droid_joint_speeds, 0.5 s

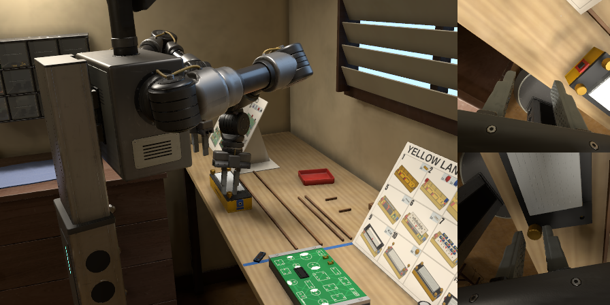R joints 96 -10 -115 108 -64 13 -47, 320 1 842, -22 -14 -96, 94 -29 -18, 24. L joints 103 47 -118 137 -71 -7 8, 369 303 881, 0 0 -100, 21 -98 0, 47. Torso joints 714. Base. Camera -287 -1177 1415, 44 84 -32, 88 -48 -6

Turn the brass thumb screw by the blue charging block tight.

[0.14, -0.04, -0.13, 0.22, 0.22, -0.28, -1.83, 0.79, 0.01, 0.00, 0.00, 0.00, 0.00, 0.01, 0.00, 0.57, -0.002, 0.000, 0.000, 0.000]
